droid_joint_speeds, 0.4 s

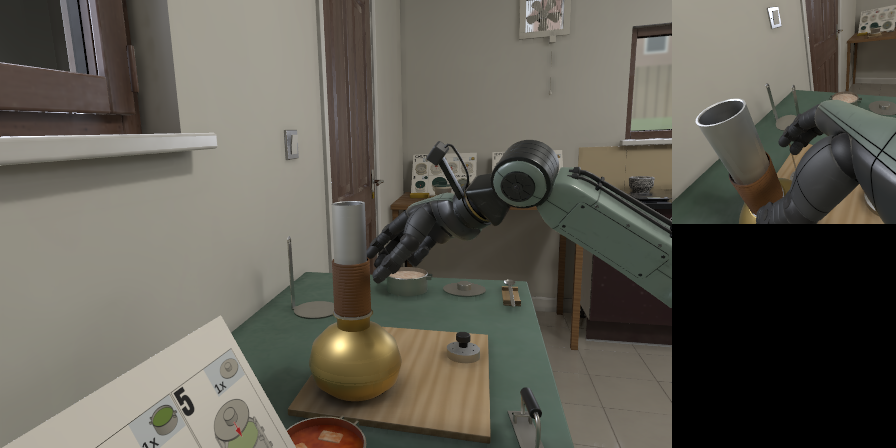R joints -4 14 110 -24 -72 84, 729 -18 222, 67 28 -69, 38 -92 0, 82, tips 19 5 149, 31 107 150, 8 107 150, -13 48 80. Torso joints 720. Camera 485 672 426, 41 -89 -19, -91 -41 -5

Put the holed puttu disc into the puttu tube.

[0.01, -0.03, 0.07, 0.02, -0.03, -0.03, 0.28, 0.000, 0.000, 0.000, 0.000, 0.000, 0.000, 0.000, 0.000, 0.000, 0.000, 0.000, 0.000, 0.000]
